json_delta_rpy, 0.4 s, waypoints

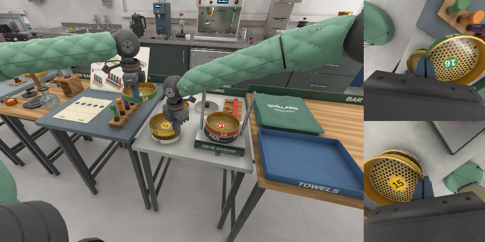R 623 284 81, 1 0 -100, -34 -94 0, 3. L 591 444 220, 0 0 -100, 89 46 0, 3. Camera 142 43 552, 72 32 -62, 41 -91 0

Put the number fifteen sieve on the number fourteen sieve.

{"right": {"position": {"x": -71.3, "y": -47.6, "z": 56.3}, "rotation": {"roll": 0.6, "pitch": 0.4, "yaw": -25.2}, "grip": 0.00}, "left": {"position": {"x": -0.7, "y": 0.0, "z": 1.2}, "rotation": {"roll": 0.1, "pitch": -0.3, "yaw": 0.1}, "grip": 0.00}}
